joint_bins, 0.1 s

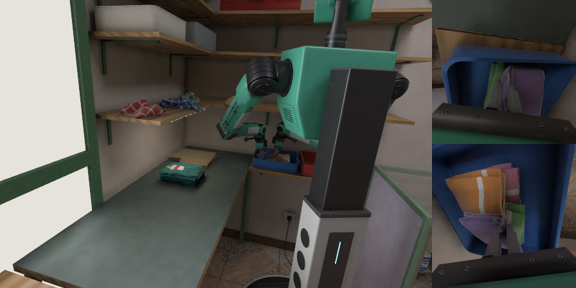R joints 31 7 -38 79 10 -80 -33, 675 -75 902, 40 0 -92, -86 35 -37, 10. L joints 48 11 -64 62 47 -59 -69, 705 9 873, 28 -29 -92, 87 -34 37, 10. Torso joints 827. Base. Camera -808 506 1387, 95 -11 -28, -10 -99 5

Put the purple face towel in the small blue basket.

128 127 128 126 128 129 128 16 128 129 128 129 128 128 129 18 128 128 128 128
